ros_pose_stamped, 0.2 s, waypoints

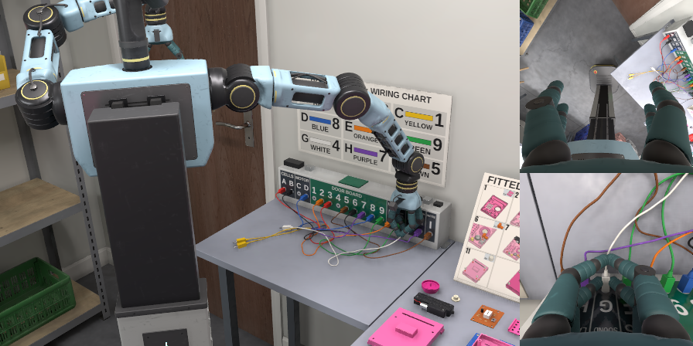R 158 -692 57, -1 1 -100, 71 70 0, 0, tips 18 -3 131, 19 6 132, -19 10 130, -19 -12 131. L 408 -29 531, 0 0 -100, 0 -100 0, 112, tips 19 66 131, 19 -66 131, -19 -66 131, -19 66 131. Base. Camera -1314 -152 936, 91 -8 -40, -11 -99 -5
right_pose: {position: {x: 0.1579, y: -0.6921, z: 0.0567}, orientation: {x: -0.384, y: -0.923, z: -0.002, w: 0.006}}
right_gripper: {position: 0.0000}
right_thumb: {thumb_x: 0.0184, thumb_y: -0.0025, thumb_z: 0.1306}
right_index: {index_x: 0.0186, index_y: 0.0064, index_z: 0.1322}
right_middle: {middle_x: -0.0186, middle_y: 0.0096, middle_z: 0.1304}
right_ring: {ring_x: -0.0186, ring_y: -0.0116, ring_z: 0.1306}
left_pose: {position: {x: 0.4080, y: -0.0289, z: 0.5309}, orientation: {x: -1.000, y: 0.000, z: 0.000, w: 0.000}}
left_gripper: {position: 0.1117}
left_thumb: {thumb_x: 0.0186, thumb_y: 0.0661, thumb_z: 0.1310}
left_index: {index_x: 0.0186, index_y: -0.0661, index_z: 0.1310}
left_middle: {middle_x: -0.0186, middle_y: -0.0661, middle_z: 0.1310}
left_ring: {ring_x: -0.0186, ring_y: 0.0661, ring_z: 0.1310}
base: {forward: 0.0000, left: 0.0000, turn_left: 0.000}

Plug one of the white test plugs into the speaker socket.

right_pose: {position: {x: 0.1594, y: -0.6946, z: 0.0570}, orientation: {x: -0.385, y: -0.923, z: 0.001, w: 0.000}}
right_gripper: {position: 0.0006}
right_thumb: {thumb_x: 0.0184, thumb_y: 0.0075, thumb_z: 0.1221}
right_index: {index_x: 0.0186, index_y: -0.0151, index_z: 0.1162}
right_middle: {middle_x: -0.0186, middle_y: -0.0110, middle_z: 0.1174}
right_ring: {ring_x: -0.0186, ring_y: 0.0099, ring_z: 0.1176}
left_pose: {position: {x: 0.4099, y: -0.0311, z: 0.5303}, orientation: {x: -1.000, y: 0.000, z: 0.001, w: 0.001}}
base: {forward: 0.0001, left: -0.0001, turn_left: 0.000}
